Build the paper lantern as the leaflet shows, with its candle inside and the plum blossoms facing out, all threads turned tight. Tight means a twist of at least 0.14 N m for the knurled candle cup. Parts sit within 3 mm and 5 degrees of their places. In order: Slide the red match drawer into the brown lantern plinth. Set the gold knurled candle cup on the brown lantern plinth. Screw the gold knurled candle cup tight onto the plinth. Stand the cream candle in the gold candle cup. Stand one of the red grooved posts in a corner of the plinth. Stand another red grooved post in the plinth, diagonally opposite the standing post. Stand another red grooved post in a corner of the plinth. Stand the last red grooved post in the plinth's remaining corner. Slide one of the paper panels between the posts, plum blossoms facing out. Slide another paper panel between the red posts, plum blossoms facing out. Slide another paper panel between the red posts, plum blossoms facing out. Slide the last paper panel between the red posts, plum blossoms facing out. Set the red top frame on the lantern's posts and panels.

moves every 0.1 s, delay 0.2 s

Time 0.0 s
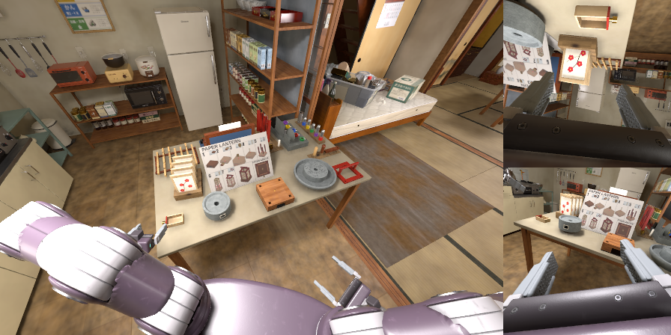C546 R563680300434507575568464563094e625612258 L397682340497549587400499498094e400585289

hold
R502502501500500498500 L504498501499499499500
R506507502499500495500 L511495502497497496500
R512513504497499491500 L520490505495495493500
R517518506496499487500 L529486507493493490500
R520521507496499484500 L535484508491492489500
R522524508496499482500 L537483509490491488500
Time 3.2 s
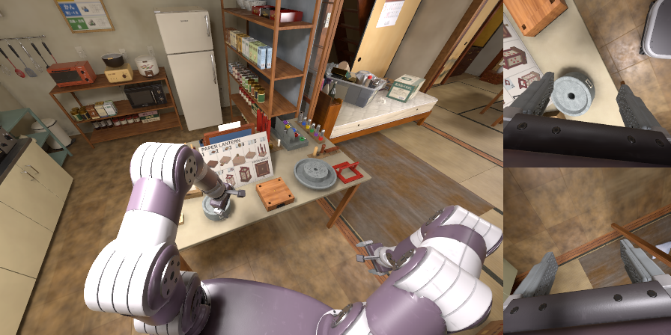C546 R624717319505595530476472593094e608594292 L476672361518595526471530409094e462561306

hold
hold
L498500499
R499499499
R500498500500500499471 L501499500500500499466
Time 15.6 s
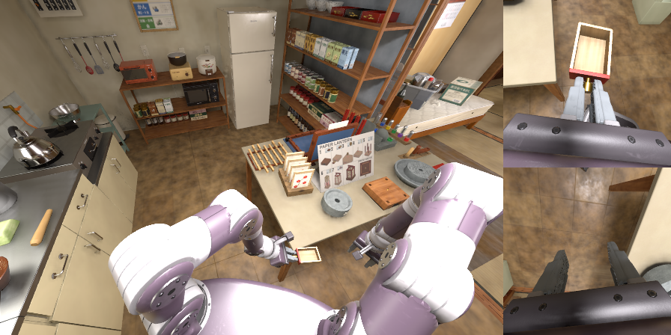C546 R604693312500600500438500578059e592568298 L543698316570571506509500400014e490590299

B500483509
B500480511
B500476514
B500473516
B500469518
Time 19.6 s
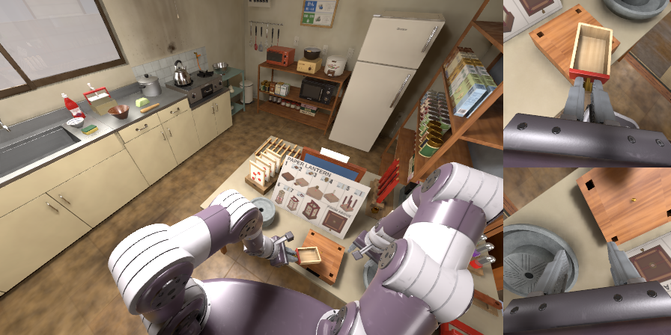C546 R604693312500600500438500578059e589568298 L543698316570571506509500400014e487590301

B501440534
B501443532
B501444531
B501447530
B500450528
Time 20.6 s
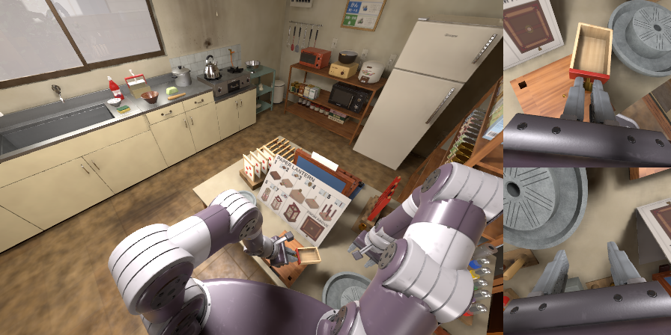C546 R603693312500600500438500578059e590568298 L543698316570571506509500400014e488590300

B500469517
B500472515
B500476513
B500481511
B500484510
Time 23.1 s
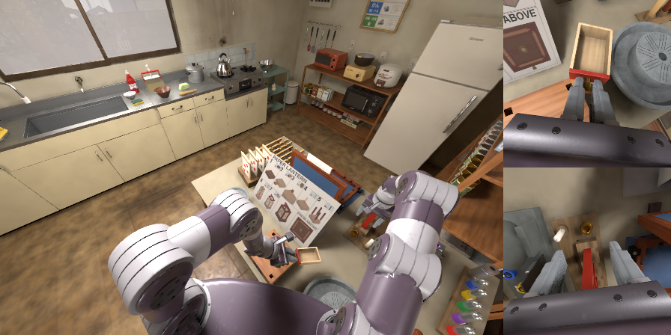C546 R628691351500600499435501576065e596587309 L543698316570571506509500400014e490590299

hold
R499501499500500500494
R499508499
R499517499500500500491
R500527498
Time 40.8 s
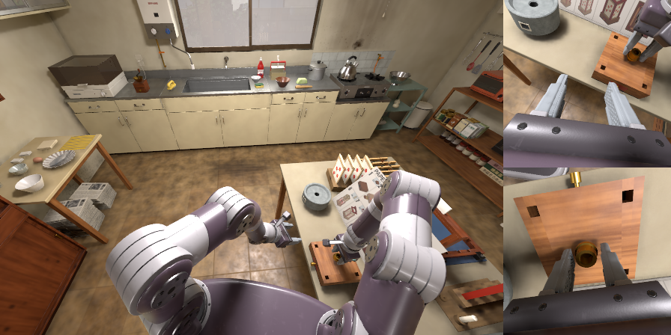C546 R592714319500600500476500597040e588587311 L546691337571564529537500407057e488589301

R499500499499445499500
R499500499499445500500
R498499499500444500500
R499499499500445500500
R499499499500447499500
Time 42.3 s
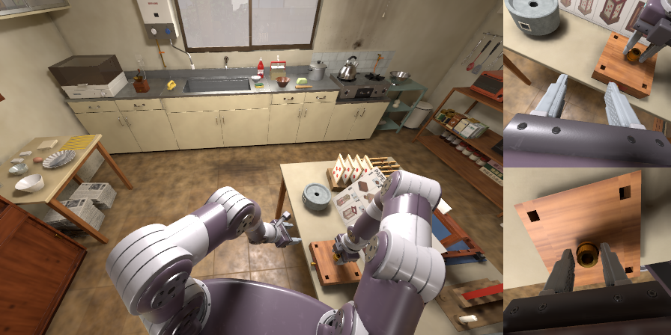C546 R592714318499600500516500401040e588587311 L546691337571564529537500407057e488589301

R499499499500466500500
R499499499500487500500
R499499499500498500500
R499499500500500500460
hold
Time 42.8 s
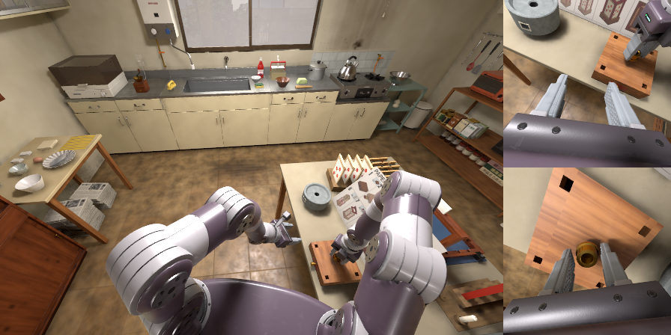C546 R592714318500600500570500429040e588587311 L546691337571564529537500407057e488589301

hold
R499499499
R499499499500503500500
R499499499500521500500
R499499499500542500500
R499499499500554500500
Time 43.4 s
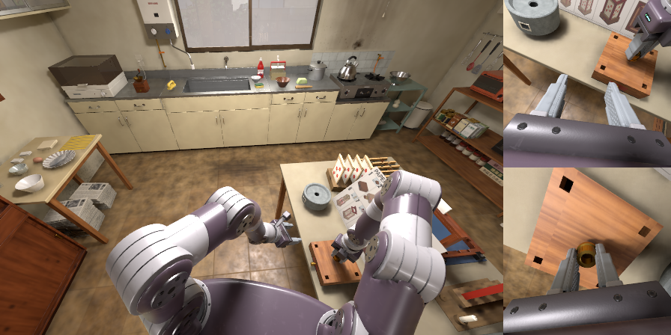C546 R593714318500600499569500428027e588587311 L546691337571564529537500407057e488589301

R499499499501556500500
R499499499501555500500
R499499500501556500500
R499499500501555501500
R499499500501556501500
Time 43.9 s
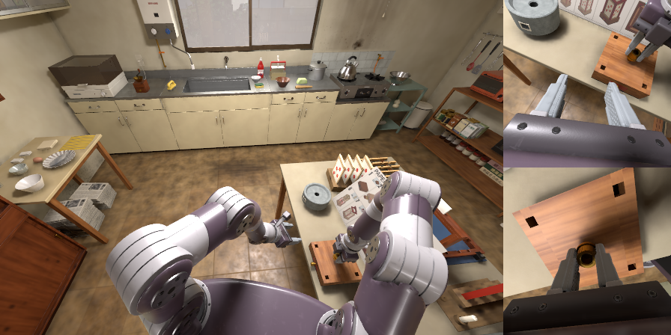C546 R593714318500600499485499401027e588587311 L546691337571564529537500407057e488589301

R500499500501555500500
R500499500501555500500
R500499500501556500500
R500499500501555500500
R500499500501555500500
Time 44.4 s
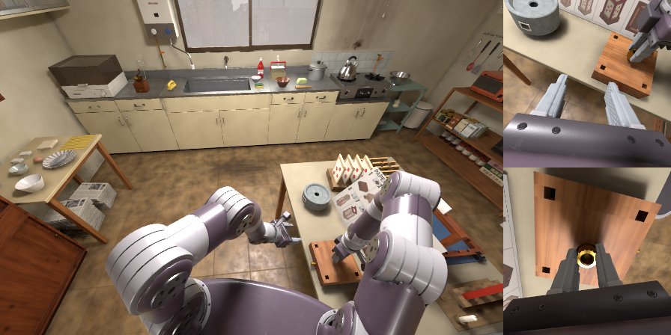C546 R593714318500600499408499461027e588587311 L546691337571564529537500407057e488589301

R500499500500555500500
R500499499500555500500
R500499499500555500500
R500499499501555500500
R500499499501556500500
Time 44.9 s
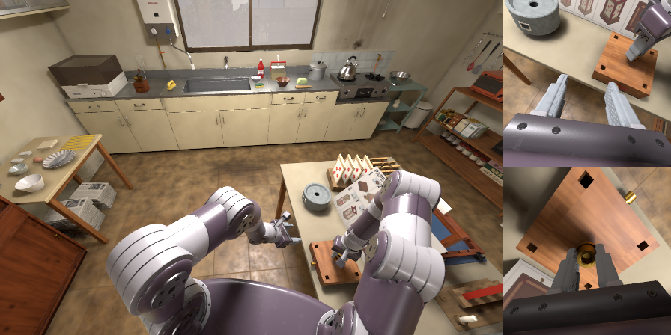C546 R593714318500600499419500558027e588587312 L546691337571564529538500407057e488589301

R500499499501555500500
R500499499501555501500
R500499499501556501500
R500499499501556500500
R500499499501555500500
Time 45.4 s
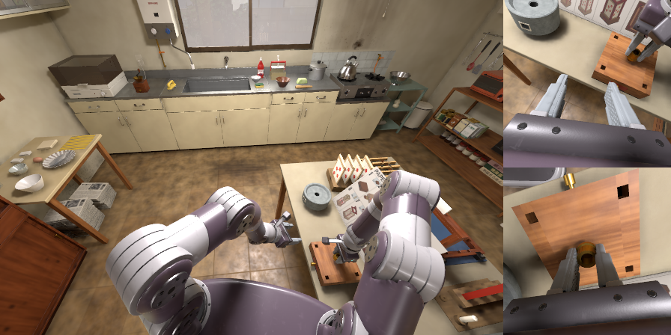C546 R592714318500600499508501600027e588587311 L546691337571564529537500407057e488589300

R500499499501555500500
R500498499501555500500
R500498499501555500500
R500498499500556500500
R500498498500553500500
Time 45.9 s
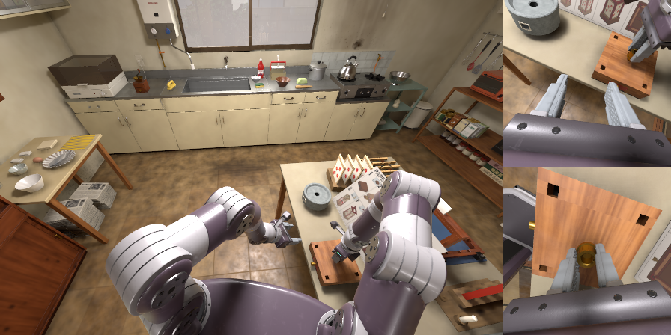C546 R592714318500600499589501545027e588587311 L546691337571564529537500407057e488589300

R500498498500535500500
R500498498500514499500
hold
hold
R500498498500499500513
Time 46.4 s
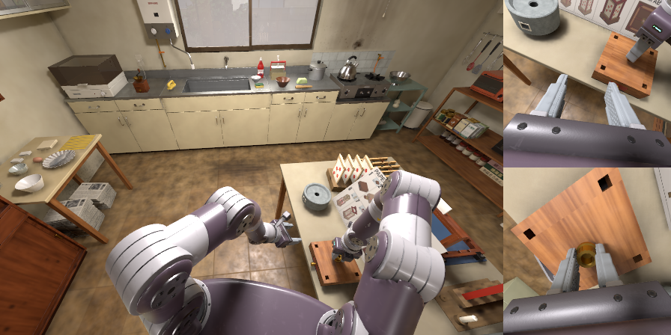C546 R592714318500600499597500474027e588587311 L546691337571564529537500407057e488589300

hold
hold
hold
R499500500500496499500
R499500500500479499500
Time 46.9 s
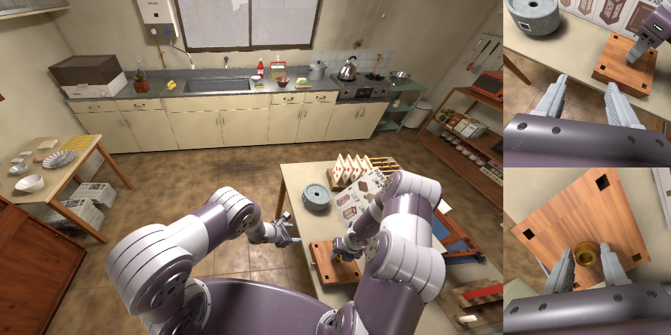C546 R593714318499600499596500474040e588587311 L546691337571564529537500407057e488589301

R499499499500458500500
R499499499500446500500
R499499499500444500500
R499499499500445499500
R499499499500445499500
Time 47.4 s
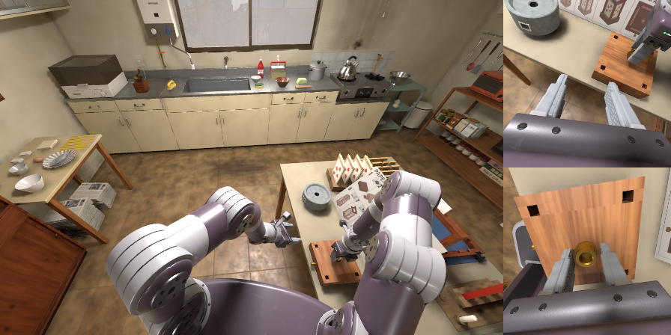C546 R593714318500600499597500525040e588587311 L546691337571564529537500407057e488589301

R499499500499445500500
R499499500499445500500
R498500499500445500500
R499499499500445499500
R499498498500445499500
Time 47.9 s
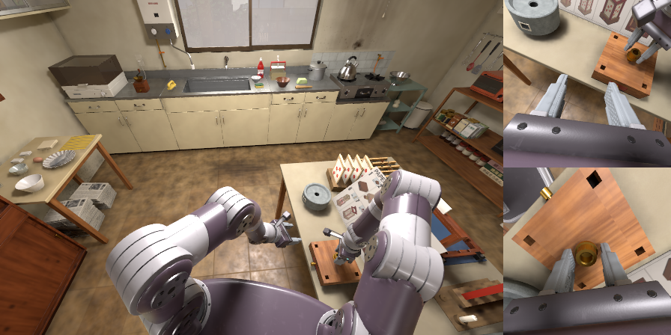C546 R593714318500600499529501596040e588587312 L546691337571564529537500407057e488589301

R498499499499445500500
R498499499499444500500
R498500499500445500500
R499499499500447499500
R499499499500448499500
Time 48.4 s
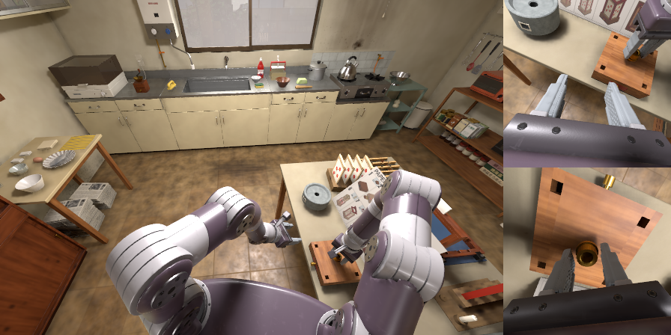C546 R593714318500600499433500574040e588587312 L546691337571564529537500407057e488589301

R499499499500448499500
R499499499500446499500
R499499499499445499500
R499499499499445499500
R499499500500445499500
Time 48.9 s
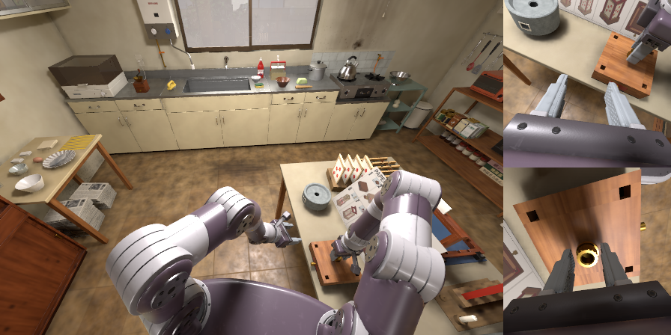C546 R593714318500600500401500485040e588587311 L546691337571564529537500407057e488589301

R499499500500445499500
R499499499499445500500
R499498500500444500500
R499499500500444499500
R499499499500445499500
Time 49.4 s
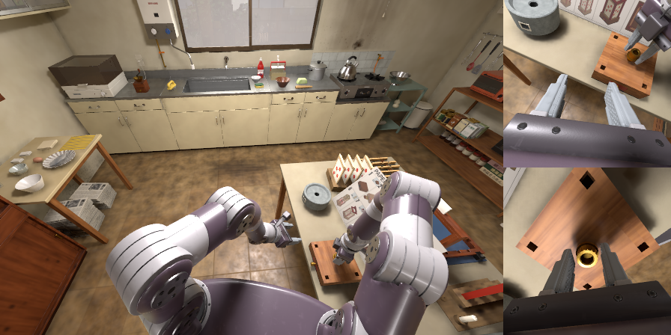C546 R593714318500600499461499408040e588587311 L546691337571564529537500407057e488589301

R499499499500445499500
R499499499500445500500
R499499499500461500500
R499499499500483500500
hold
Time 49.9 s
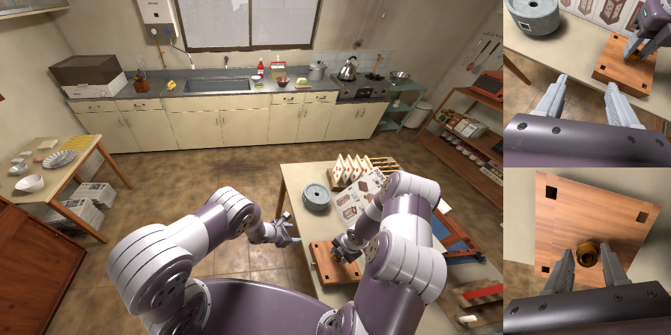C546 R593714319500600500559500419040e588587311 L546691337571564529537500407057e488589301

R499499499500501500460
hold
hold
hold
hold
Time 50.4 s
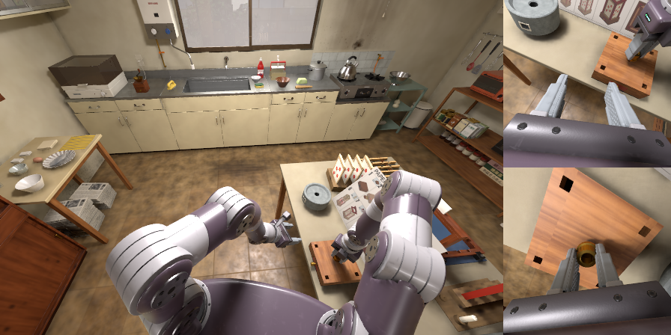C546 R593714318499600499570500429027e588587311 L546691337571564529537500407057e488589301

R499499499500516500500
R499499499500538500500
R499499499500552500500
R499499499500556500500
R499499499500556500500
R499499499501555500500
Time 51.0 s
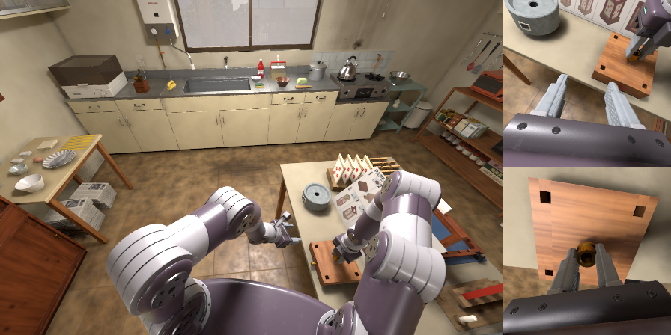C546 R593714318500600499531499405027e588587311 L546691337571564529537500407057e488589301

R499499500501555500500
R499499500501556500500
R500499500501555501500
R500499500501555501500
R500499500501555500500
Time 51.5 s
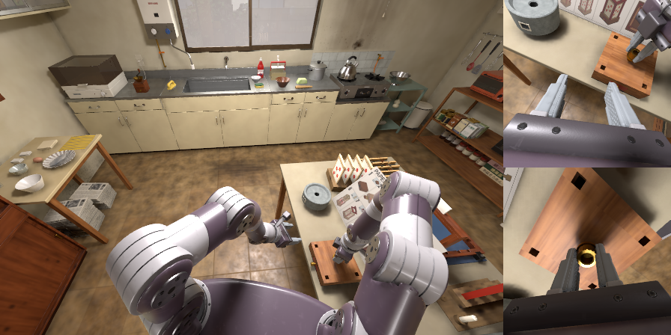C546 R592714318500600499434499425027e587587311 L546691337571564529537500407057e488589301

R500499499501555500500
R500499499501553500500
R500499499501551500500
R500499499500550500500
R500499499500552500500
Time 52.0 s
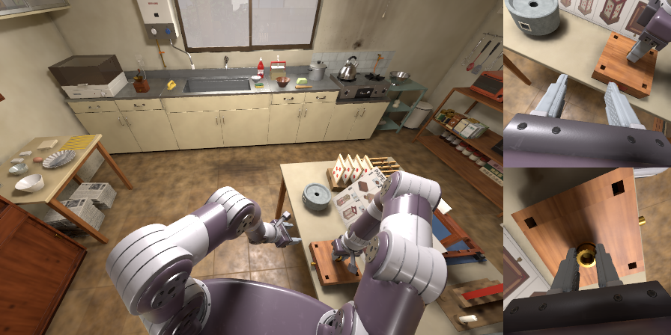C546 R593714318500600500401500516027e588587311 L546691337571564529537500407057e488589301

R500499499500555500500
R500499499501556501500
R500499499501555501500
R500499499501555500500
R500498499501555500500
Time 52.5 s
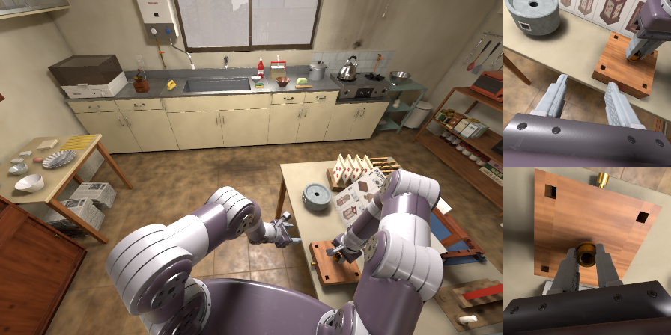C546 R593714318500600499459501591027e588587311 L546691337571564529538500407057e488589301

R500498499501555500500
R500498499501556500500
R500498499501556500500
R500498499501555500500
R500498499501555500500
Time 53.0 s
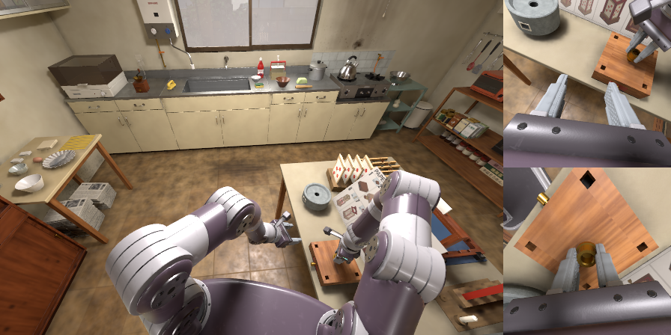C546 R592714318500600499556501583027e588587311 L546691337571564529537500407057e488589300

R500498499501555500500
R500498499501555500500
R500498499501545500500
R500498499500524500500
hold
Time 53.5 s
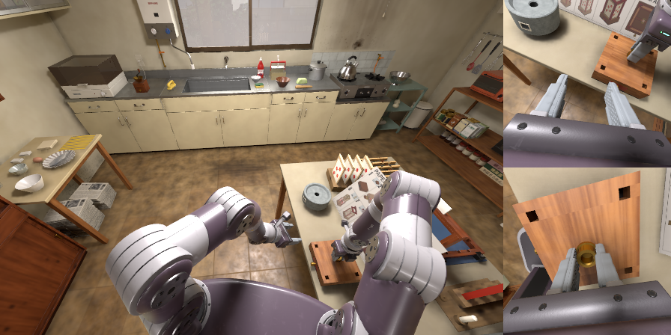C546 R592714318500600499600500496027e588587311 L546691337571564529537500407057e488589301

hold
hold
R500498499500499499519
hold
hold
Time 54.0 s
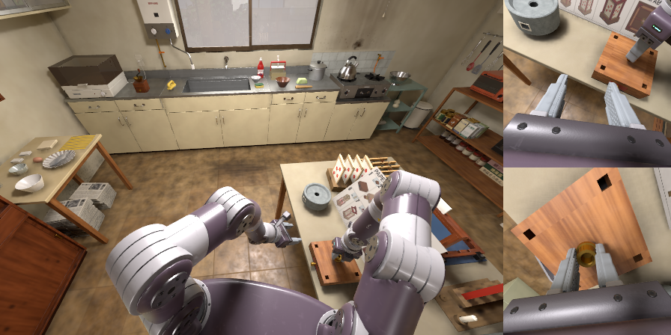C546 R592714318499600499597500474027e588587312 L546691337571564529537500407057e488589301

hold
R499499499500489500500
R499500499500468500500
R499500499500451500500
R499500499500444500500
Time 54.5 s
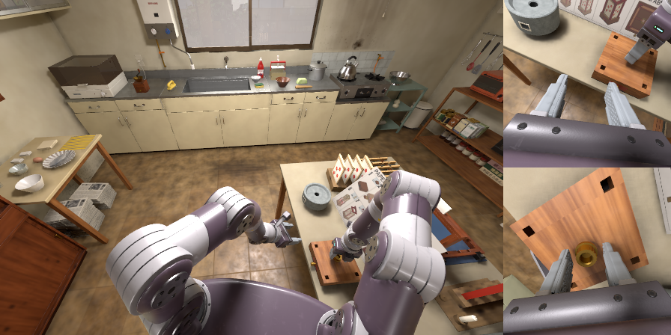C546 R593714318500600499599500486046e588587311 L546691337571564529537500407057e488589301

R499500499500444500500
R499500499500445499500
R499499499500445499500
R499499499499445500500
R499500499499445500500
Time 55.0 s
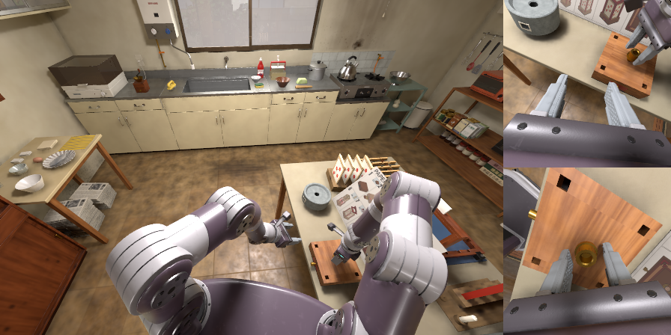C546 R593715318500600500565500576046e588587311 L546691337571564529537500407057e488589301

R499501499500444500500
R498500499500445499500
R498499499500445499500
R498500499500445499500
R499500499499445500500
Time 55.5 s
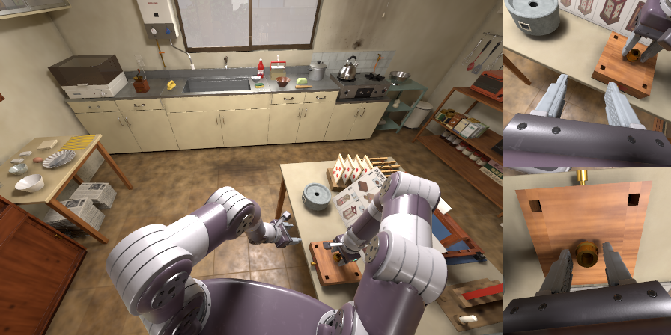C546 R593715318500600500468500595046e588588311 L546691337571564529537500407057e488589301

R499500499499445500500
R499500499500445499500
R499500499500445499500
R499499499500445499500
R499499499499445499500
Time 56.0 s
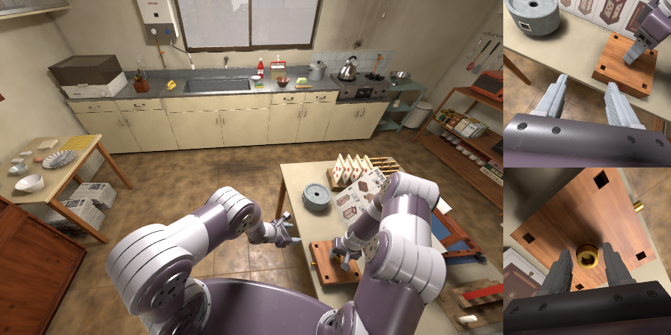C546 R593715318500600500402500522046e588588311 L546691337571564529537500407057e488589301

R499499500499445499500
R499500500500444499500
R499500500500444500500
R499500499500445500500
R499500499500445499500
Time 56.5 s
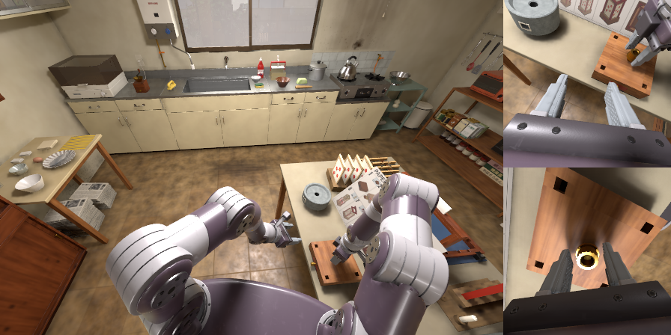C546 R593716318500600500431500428046e588589311 L546691337571564529537500407057e488589301

R499499500500445499500
R499499499500445499500
R499499499500445499500
R499500499500445499500
R499500499500455499500
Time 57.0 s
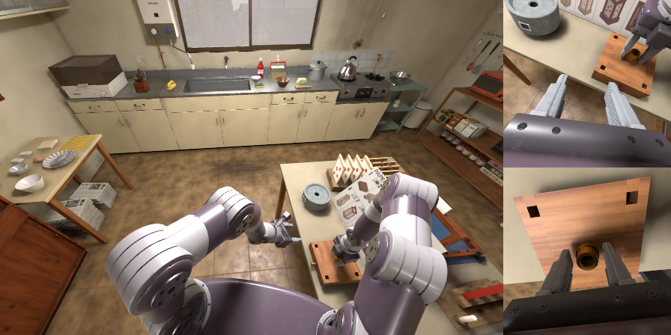C546 R593716318500600500525500403046e588589311 L546691337571564529537500407057e488589301

R499499499500476500500
hold
hold
R499499500500501500460
R499499500500500500460
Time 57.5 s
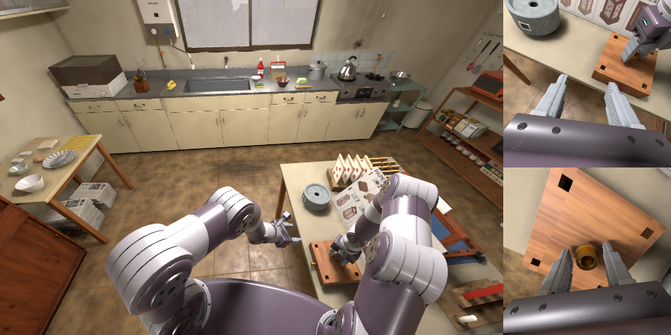C546 R593716318500600500570500429046e588589311 L546691337571564529537500407057e488589301

R499499499500500499460
R499499499500500499490
R499499499500511500490
R499499499500532500490
R499499499500549500500
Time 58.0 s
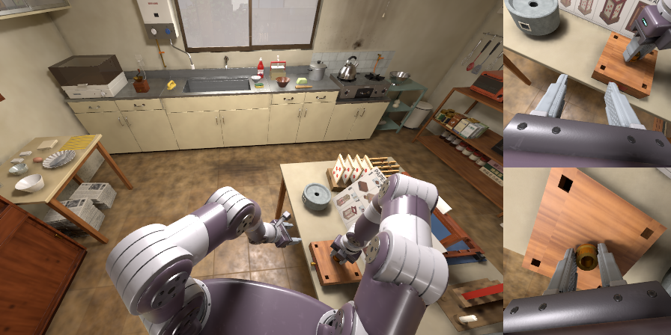C546 R593716318500600500569500428033e588589311 L546691337571564529537500407057e488589301

R499499499501555500500
R499499500501556501500
R499499500501556501500
R499499500501556501500
R499499500501556500500
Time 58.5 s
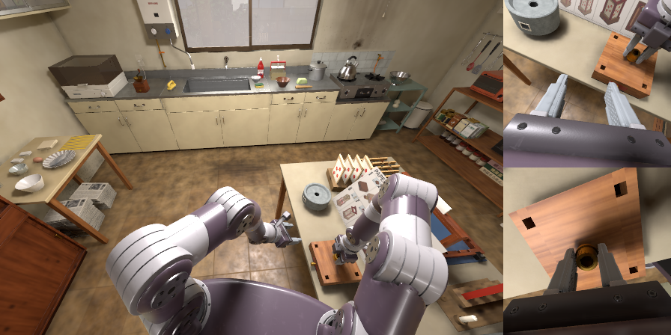C546 R593716318500600499486499401033e588589311 L546691337571564529537500407057e488589301

R500499500501555500500
R500499500501554500500
R500499500501555500500
R500499500501553500500
R500499500501552500500
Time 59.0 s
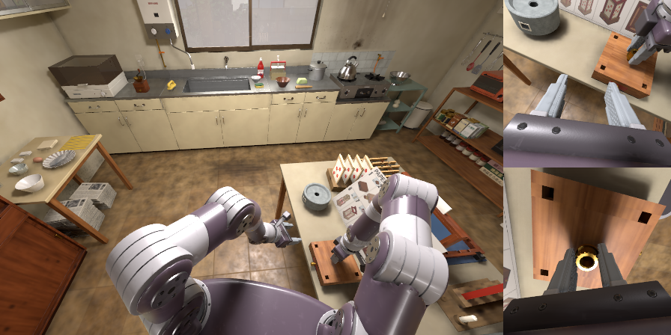C546 R593716318500600499408500461033e588589311 L546691337571564529537500407057e488589301

R500499500500553500500
R500499500500554500500
R500499499501555500500
R500499499500555500500
R500499499500555500500
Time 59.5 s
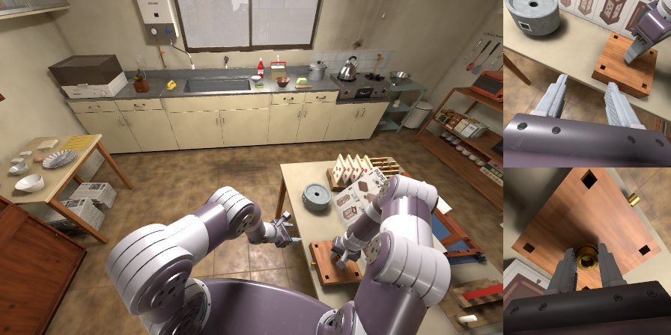C546 R593716318500600500416500555033e588589310 L546691337571564529537500407057e488589301

R500499499500556500500
R500499499501556500500
R500499499501555500500
R499499499501556500500
R499499499500556501500
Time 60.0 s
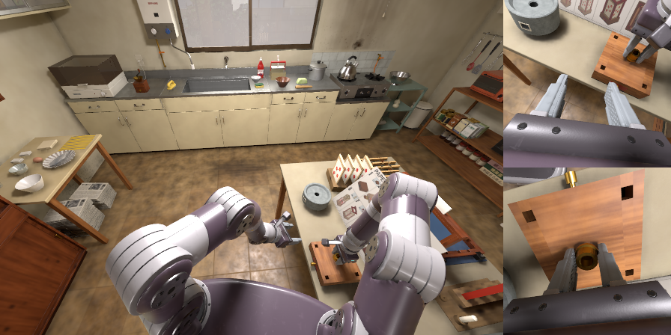C546 R593716318500600499503501600032e588589312 L546691337571564529537500407057e488589301

R499499499501557501490
R499499499501557500490
R500499499500556500490
R500499500500557500500
R500499500501556500500
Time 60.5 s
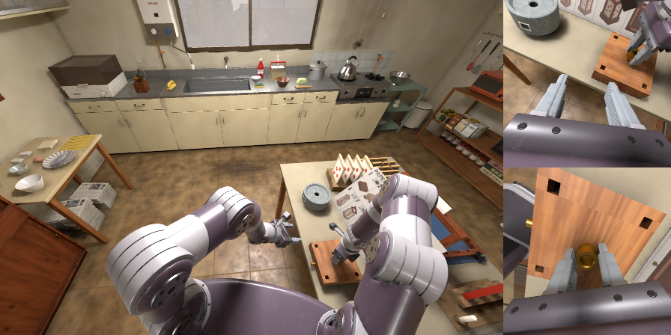C546 R592716318500600499587500549034e588589311 L546691337571564529537500407057e488589301

R500499500501549499500
R500498500500529499500
R500498500500510500490
R500499500500501500490
R500499500501500499490
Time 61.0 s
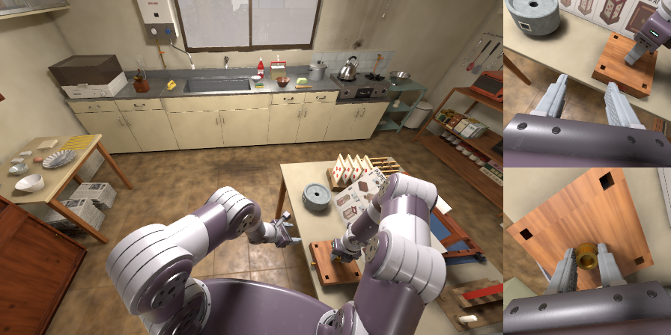C546 R592716318500600499597500475032e588589312 L546691337571564529537500407057e488589301

hold
hold
hold
R500499500500500500518
hold
